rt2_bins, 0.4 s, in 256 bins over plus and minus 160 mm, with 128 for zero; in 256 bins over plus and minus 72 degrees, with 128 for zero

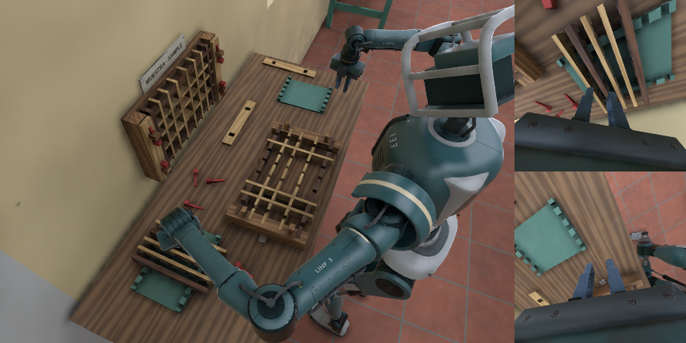R 420 -340 172, 0 0 -100, -100 1 0, 22. L 469 473 127, 23 -11 -97, 42 91 0, 24. Base. Camera 59 678 1039, 35 -47 -81, -79 -61 1

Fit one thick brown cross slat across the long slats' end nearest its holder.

0 128 128 128 128 128 128 203 153 185 114 128 128 182 199 128 128 128
